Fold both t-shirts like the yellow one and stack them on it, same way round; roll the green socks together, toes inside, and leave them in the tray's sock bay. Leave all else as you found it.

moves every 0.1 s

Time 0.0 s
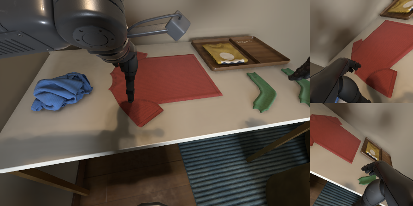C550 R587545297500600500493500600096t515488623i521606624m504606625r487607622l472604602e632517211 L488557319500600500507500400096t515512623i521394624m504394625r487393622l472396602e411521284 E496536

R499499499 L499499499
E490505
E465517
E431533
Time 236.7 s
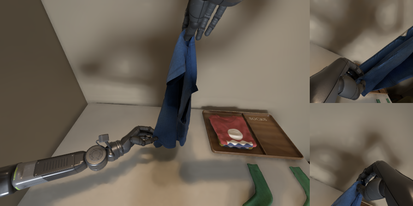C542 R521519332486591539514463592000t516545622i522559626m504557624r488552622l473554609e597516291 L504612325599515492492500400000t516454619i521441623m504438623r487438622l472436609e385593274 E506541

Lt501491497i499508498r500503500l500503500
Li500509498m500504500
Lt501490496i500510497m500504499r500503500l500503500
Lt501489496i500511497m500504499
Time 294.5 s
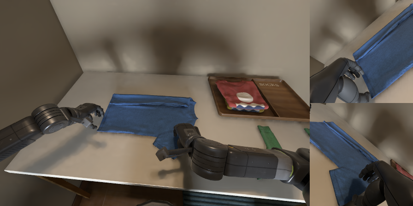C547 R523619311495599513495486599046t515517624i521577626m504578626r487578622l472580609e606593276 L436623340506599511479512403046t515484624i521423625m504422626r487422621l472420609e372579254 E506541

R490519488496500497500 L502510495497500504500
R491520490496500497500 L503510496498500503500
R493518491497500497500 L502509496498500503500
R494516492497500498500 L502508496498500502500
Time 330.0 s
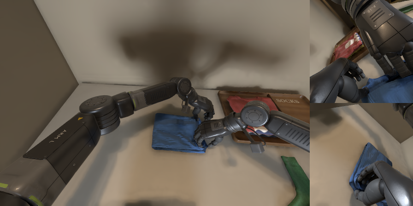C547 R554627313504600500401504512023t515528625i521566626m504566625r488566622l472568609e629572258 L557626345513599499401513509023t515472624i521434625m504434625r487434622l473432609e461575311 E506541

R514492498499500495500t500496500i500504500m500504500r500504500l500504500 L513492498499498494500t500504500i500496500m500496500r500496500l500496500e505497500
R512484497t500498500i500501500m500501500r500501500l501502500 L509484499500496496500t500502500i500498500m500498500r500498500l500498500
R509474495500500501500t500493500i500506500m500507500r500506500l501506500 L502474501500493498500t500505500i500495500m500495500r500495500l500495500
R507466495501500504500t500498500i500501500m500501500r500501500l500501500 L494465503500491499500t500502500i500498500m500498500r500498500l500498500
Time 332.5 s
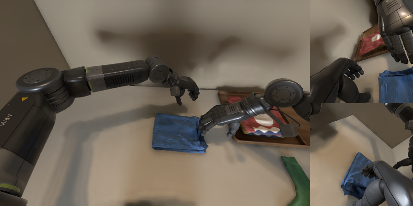C547 R556605314500600500401500512079t515500625i521594626m504594625r487594621l473595607e631564257 L535600352517599504408517465047t515484624i521422625m504422625r487421622l473419609e431554315 E506541

R483501510i500503500r500503500 L469496505499489500500
R482502510t500497500i500504500m500504500r500504500l500504498 L467497505498488500500t500501500r500499500l500499500
R480503512t500497500i500503500m500503500r500503500 L465497506497487500500
R479504513t500497500i500503500m500504500r500504500l499506497 L465497506497487500500t500501500i500499500m500499500
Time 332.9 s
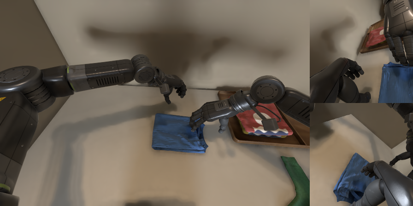C547 R549606319500600500401500512088t515495625i521599626m504598625r487599621l473596606e627567264 L522599354516599504415516450048t515485624i521422625m504422625r487421622l473419609e420551312 E506541

R479505513t500497500i500503500m500504500r500504500l499505497 L467498506498488500500e478494492
R479506513t500497500i500503500e486502520 L468498506498487500500t500501500i500499500r500499500l500499500
R479507513t500496499i500503499m501504500r500503500l499506497 L468499506498487500500
R479508513r500503500 L469499505497487500500t500501500i500499500m500499500
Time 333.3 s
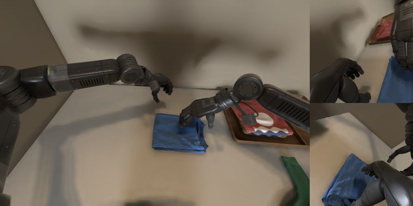C547 R541609324500600500401500512096t515491624i521601626m504602625r487603622l472599605e622568272 L509599357516599504426514435050t515486624i521421625m504421625r487420622l473418609e411549308 E506541

R479510512t500497499i500504499m500503500r500503500l500505497 L470501505497487501500
R481511511m500502500r500502500 L472502505497487501500t500501500r500499500
R483511509m500502500r500502500l500502499 L473503505498487501500
R486511507i500503499 L474503505497487500500i500499500l500499500
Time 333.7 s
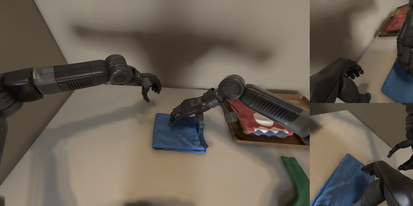C547 R534613329500600500401500512096t515488623i521604625m504606625r487606622l473602604e616571278 L498600359514599502439511422051t515486624i521420625m504420625r487419622l473418609e405550304 E506541

R487513504 L475504505497488500500
R489515502 L477504504497488500500t500501500m500499500
R491517501 L480505503497489500500e492499495
R493517501 L482504503498490500500
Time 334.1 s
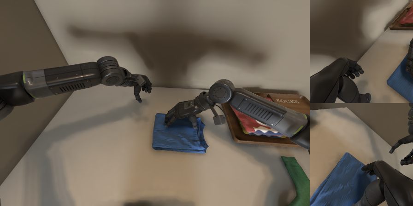C547 R529619330500600500401500512096t515488623i521606624m504606625r487607622l472604602e612574280 L488602361514599501453507412053t515487624i521419625m504419625r487419622l472417609e400550301 E506541

R495517501 L483505503498491501500
R497516500 L484504503498491501500r500499500
R499515499 L487505502497492500500
R500513499 L489504502498493500500
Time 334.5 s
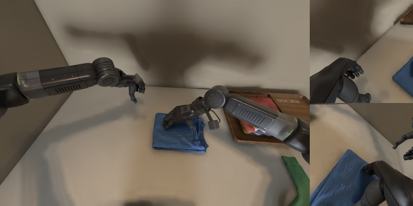C547 R528626331500600500401500512096t515488623i521606624m504606625r487607622l472604602e611577280 L482604363514599499464504407053t515487624i521419625m504419625r487418622l472417609e398550300 E506541

R501507499 L493502501499495500500
R500502499
hold
R500499499
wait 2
L501499499
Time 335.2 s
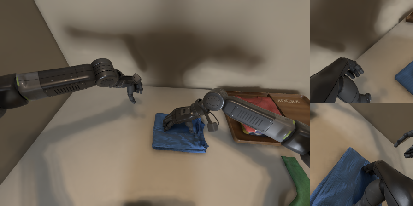C547 R528628331500600500401500512096t515488623i521606624m504606625r487607622l472604602e610578280 L480605363514599499468503405053t515487624i521419625m504419625r487418622l472417609e398551299 E506541

R502499499 L502499499
L502499499
hold
hold
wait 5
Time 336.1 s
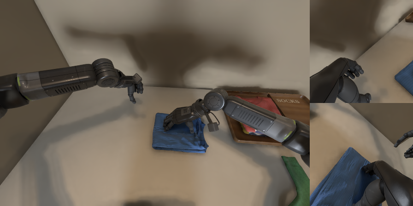C547 R528628331500600500401500512096t515488623i521606624m504606625r487607622l472604602e611578280 L481605363514599499468503405053t515487624i521419625m504419625r487418622l472417609e398551300 E506541

R500501500500500501500
R501502500500500502500
R501503499500500502500
R501502499501500502500e502499498
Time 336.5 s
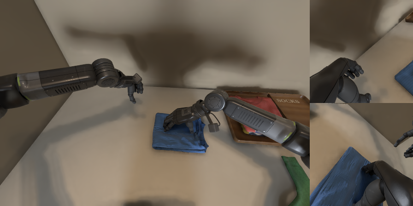C547 R528629331497600500401497512096t515488623i521606624m504606625r487607622l472604602e611579279 L481605363514599499468503405053t515487624i521419625m504419625r487418622l472417609e398551300 E506541

hold
R500500499
R500500499
hold
hold
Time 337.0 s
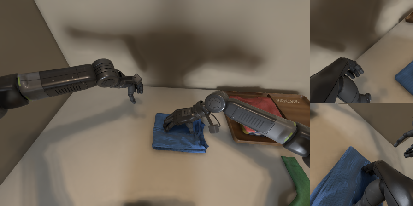C547 R528630331497600501401497512096t516488623i521606624m504607625r487607622l472604602e611579279 L481605363514599499468503405053t515487624i521419625m504419625r487418622l472417609e398551300 E506541

hold
Rt501500500
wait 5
Rt500499499
hold
Rt499500500
hold
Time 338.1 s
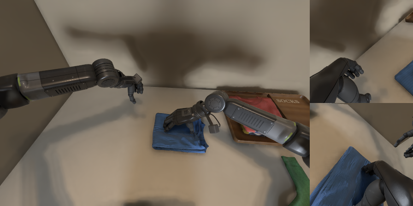C547 R528630331497600501401497512096t515487622i521606624m504607625r487607622l472604602e611579279 L481605363514599499468503405053t515487624i521419625m504419625r487418622l472417609e398551300 E506541

hold
Rm499499499
hold
hold
Rt501500500m500500501
hold
hold
hold
hold
hold
Rt499500500
hold
hold
hold
hold
hold
hold
Rt501500500
hold
hold
hold
hold
Rt499500500
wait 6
Rt501500500
hold
hold
hold
hold
Rt499500500
hold
hold
hold
hold
R500501499
R500502499500500499500
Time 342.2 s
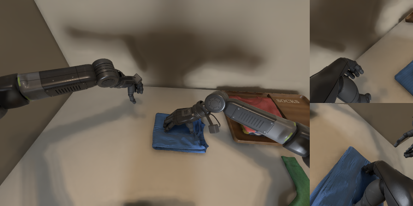C547 R528630331497600501401496512096t515488623i521606624m503606626r487607622l472604602e611579279 L481605363514599499468503405053t515487624i521419625m504419625r487418622l472417609e398551300 E506541

R500503499m501500500
R500502499t501500500
hold
hold
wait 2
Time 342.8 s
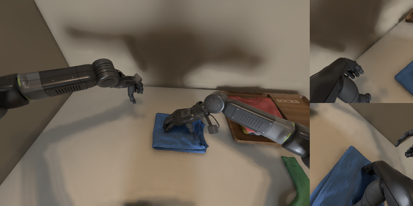C547 R528631331497600501401497512096t516488623i521606624m504606625r488607621l472604602e611579279 L481605363514599499468503405053t515487624i521419625m504419625r487418622l472417609e398551300 E506541

Rr501499500
hold
Rt500501500
hold
Rt499502500
Rt499503500m500500499
R501501499500501500500t500504500
R500500499500504500500
R500500499500507500500r499500500
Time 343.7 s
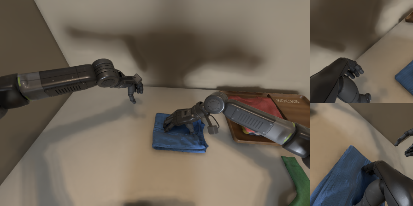C547 R528631331497600501401497514096t515491623i521606624m504607624r488607621l472604602e611579279 L481605363514599499468503405053t515487624i521419625m504419625r487418622l472417609e398551300 E506541

R499500499500508500500t500502501m500500501
R500500499500509500500
R500500499500510500500m499500501r500499501
R500500499500511500500t501501500
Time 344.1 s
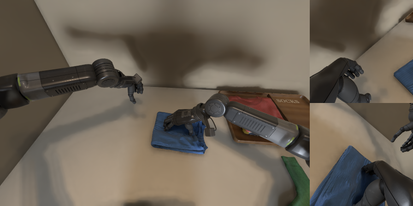C547 R528631331497600501404497526096t515492623i521606624m504607625r487608621l472604602e613579277 L481605363514599499468503405053t515487624i521419625m504419625r487418622l472417609e398551300 E506541

R499500499499512500500t501500500
R499500499499512500500
R499500499500512500500m500499500
R500500499500513500500
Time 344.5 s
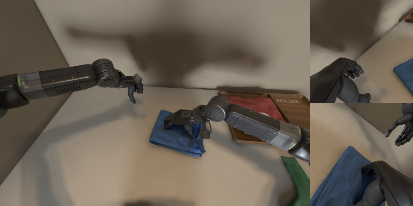C547 R528631331497600501409497541096t515492623i521606624m504607625r488607622l472604602e614579276 L481605363514599499468503405053t515487624i521419625m504419625r487418622l472417609e398551300 E506541

R500500499500514500500t502500500
R500500499500514500500r500498500
R499500499500514500500
R499500500500515499500
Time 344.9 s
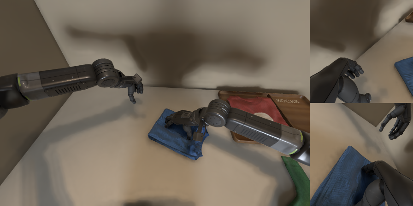C547 R527631331497600502418497558096t516492623i521606624m504606625r488606622l472604602e615581275 L481605363514599499468503405053t515487624i521419625m504419625r487418622l472417609e398551300 E506541

R499500499500515499500
R500500499500515500500
R499500499500515500500e497504500
R499500499500515500500r499500500
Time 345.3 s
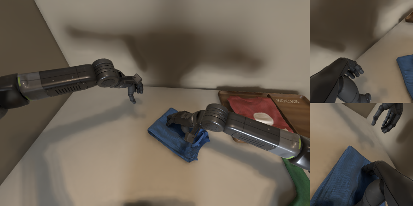C547 R527631331498600502432497573096t516492623i521606624m504606625r488606622l472604602e614583274 L481605363514599499468503405053t515487624i521419625m504419625r487418622l472417609e398551300 E506541

R499500499500515500500
R499500499500515500500
R499500500500515500500
R500500500499516500500
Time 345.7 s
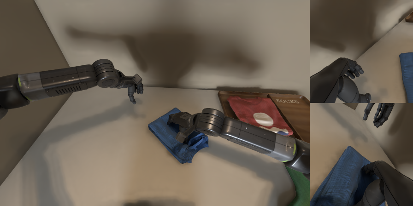C547 R527631331498600503448497585096t516492623i521606624m504606625r487607621l472604602e612586275 L481605363514599499468503405053t515487624i521419625m504419625r487418622l472417609e398551300 E506541

R499500499499515500500
R499500499500515499500m499500500
R500500499500514499500
R500500499500514500500r500499501
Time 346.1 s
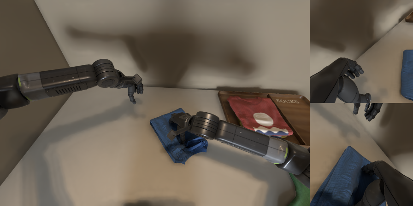C547 R526631332499600503466497594096t516492623i521606624m504606625r487607621l472604602e608589276 L481605363514599499468503405053t515487624i521419625m504419625r487418622l472417609e398551300 E506541

R500500499500514500500
R499500499500513500500m500501501
R499500499499512499500e490504507
R499500499499512500500
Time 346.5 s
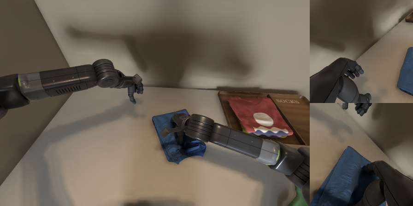C547 R526631332499600503483497599096t516492623i521606624m504607626r487607622l472604602e605592277 L481605363514599499468503405053t515487624i521419625m504419625r487418622l472417609e398551300 E506541

R500500499500512500500r500499500
R500500499500511500500
R500500498499510500500m500499499
R500500499499510500500
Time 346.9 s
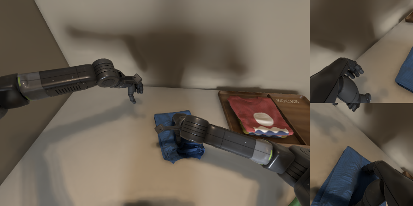C547 R526631331499600503499497600096t516492623i521606624m504607626r487607622l472604602e601594279 L481605363514599499468503405053t515487624i521419625m504419625r487418622l472417609e398551300 E506541

R500500499500509499500
R500500499500507499500
R500500499500504500500t500501500r500499500
R500500499
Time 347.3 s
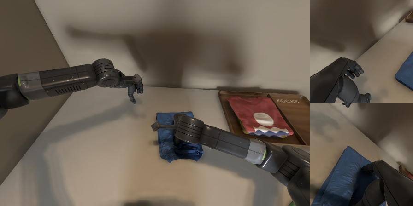C547 R526631331500600503508497600096t516492623i521606624m504606625r487607622l472604602e598595280 L481605363514599499468503405053t515487624i521419625m504419625r487418622l472417609e398551300 E506541

hold
Rm500500501
hold
hold
Rt501500500
hold
hold
hold
hold
Rm500499500
hold
hold
hold
Rm499500499
hold
hold
hold
Rm500499501
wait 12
Rt502500501m500500501
hold
hold
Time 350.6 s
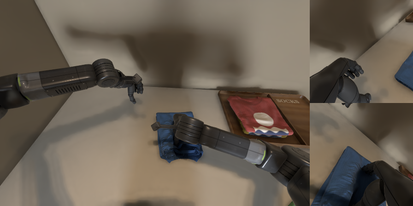C547 R526631331500600503508497600096t516491623i521606624m504606626r488607621l472604602e598595280 L481605363514599499468503405053t515487624i521419625m504419625r487418622l472417609e398551300 E506541

hold
Rt501500500
Rm500500499r500499501
hold
Rt500500499
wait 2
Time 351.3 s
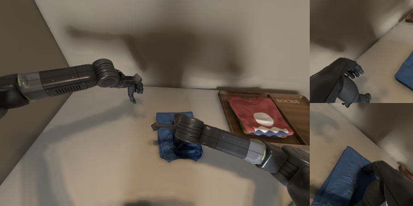C547 R526631331500600503508497600096t516492623i521606624m504607625r488607622l472604602e598595280 L481605363514599499468503405053t515487624i521419625m504419625r487418622l472417609e398551300 E506541

Rt500501500
hold
hold
hold
Rr499499500
Rm500499501
Rr500499499
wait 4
Rr500499501
hold
hold
hold
Rm500500499
hold
hold
hold
Rm500499501
hold
Rt501500500r499499501
hold
hold
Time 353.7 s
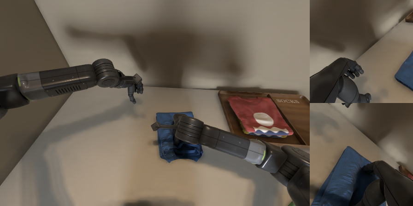C547 R526631331500600503508497600096t516492622i521606624m504606625r487607622l472604602e598595280 L481605363514599499468503405053t515487624i521419625m504419625r487418622l472417609e398551300 E506541

Rr500499500
hold
Rt500501500
Rm499500500
R500498499t500503501i500499500m499498500r500498500l500499500 L502499499
R501495499499500500500 L504500498
R501491499t500503501i500498500m500496500r500496500l500499501 L507501497499499500500r500501500
R501488499t500501501l500498502 L509501496
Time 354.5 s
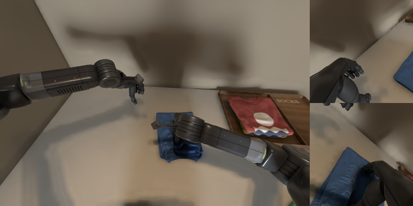C547 R526629331500600502508498600094t516494623i521604624m504604625r487604622l472604603e598595280 L483606363514599498469503405053t515487624i521419625m504419625r487419622l472417609e399551300 E506541

R500487499t499498501i500498501m500497500r500497500l500497502 L510501497499499500500t500499500m500501500
R500486499m500499500r500499500l500498501 L510502497499499500500
R501487500499500500500t499500500i500496501m500498500r500498500l500499501 L510502497i500501500l500501500
R502487502499499501500e503491504 L511502496499499500500
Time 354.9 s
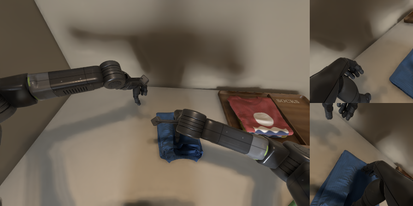C547 R526624331500600502508498600093t515493624i521600626m504601625r487601622l472600605e598593281 L486607362514599497470501405052t515487624i521420625m504420625r487419622l473417609e402552302 E506541

R504487504499498501500t500504500i500496500m500496500r500496500l500499501 L511502496499498500500t500499500r500501500
R507486505499497502500t500506501i500498500m500498500r500497500 L511503496
R509486507499495503500t500502500i500499500r500499500l500501500 L512504496499499500500t500498500i500501500l500501500
R511487510499494503500t500501500m500499500r500497500l500498501 L513504496499499499500t500499500m500501500
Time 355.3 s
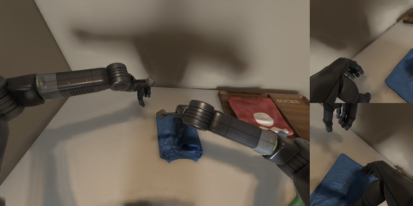C547 R529619334497600500503500600086t515497625i521598626m504599625r487598622l472599605e601589282 L491609361515599496472500404050t515486624i521421625m504420625r487420622l473418609e405552304 E506541

R512489512499494503500t500507501i500496501m500497500r500495500l500496502 L513504496499498500500t500498500r500501500
R512491512499494503500t500503500i500497500m500496500r500497500l500498501 L513505495499498500500t500499500m500501500e511500506
R512494512499494503500t500503500i500497500m500495500r500495500l500496502 L514505495499499500500i500501500m500501500
R512497512499494503500t500501499i500498499m500495500r500496500 L515504496499499500500
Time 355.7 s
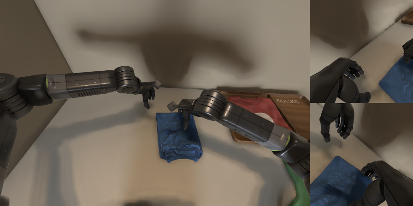C547 R533616339493600498494502600078t515501625i521594626m504594625r487593622l472594607e606586280 L496611359515599494474499404048t515485624i521421625m504421625r487421622l473419609e409553307 E506541

R511499513498494503500t500503499i500497499m500495500r500495500l500496502 L514505496498498500500m500501500r500501500l500501500
R512500514498495503500t500503500i500496500m500495500r500496500l500497501 L514506496
R512500515499495503500t500505500i500494500m500495500r500495500l500496501 L514506495498499500500i500501500m500501500
R511500515499495502500t500505500i500494500m500495500l500497500 L513506495498499500500
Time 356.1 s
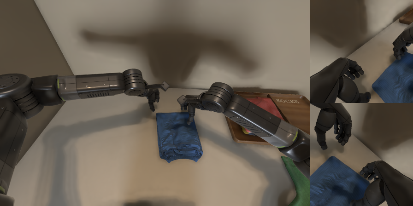C547 R537617345489599495486504599067t515506624i521588625m504587625r488587622l473587610e609585278 L502614357515599492476496403047t515485624i521422625m504422625r487421622l473419609e414555309 E506541

R511500515499495502500i500495500m500495500r500496500l500498500 L512506496t500499500r500501500l500501500
R511501515498495502500t500501500i500499500m500499500l499500499 L511507496499499500500
R510502514498495502500t500507500i500496500m500498500r500496500l499499499 L510507496499499500500
R508501513499496502500t500504500i500496500m500497500l499504498 L509507497499499500500
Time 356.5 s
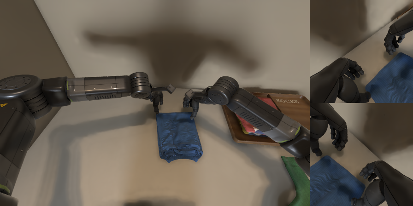C547 R542618351487599491479506598058t515511624i521584625m504584625r488583622l473581611e609584278 L506617356515598490477494403046t515484624i521422625m504422625r487422622l472420609e418557311 E506541

R507502512499497502500t500505500i500497500m500498500r500496500l499500498 L507507497499499500500
R506503511499497501500t500501500r500499500l499503498 L505508497499499500500
R505505509499496501500t500504500i500496500m500495500r500497500 L504508498499499500500e506502502
R504508508499497501500t500506500m500498500l500498499 L503508498499499500500
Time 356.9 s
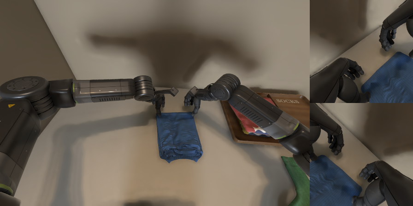C547 R544619356486598489475507596050t515515624i521580625m504580625r488580622l472583609e609583279 L509621356515598489478492403046t515484624i521422625m504422625r487422622l472420609e421558311 E506541

R504510506499498501500t500501500i500499500r500499500l500500499 L503508498
R502511504499498500500t500501500i500499500m500499500r500499500l500497500 L502509498
R500510501t500508499i500495500m500496500 L501509498500499500500
R499509500t500499500i500499500m500499500 L501508499
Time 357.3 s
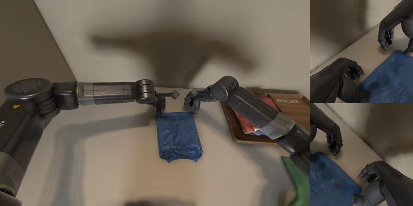C547 R545624357486598487472509596042t515520624i521576625m504578625r488578622l472580609e608585279 L510624355515598489479492403046t515484624i521422625m504422625r487422622l472420609e422560312 E506541

R499507499t500498500m500499500 L501506499
R500504499i500501500 L500503499499500500500
hold
R500499499 L499499499500500500500
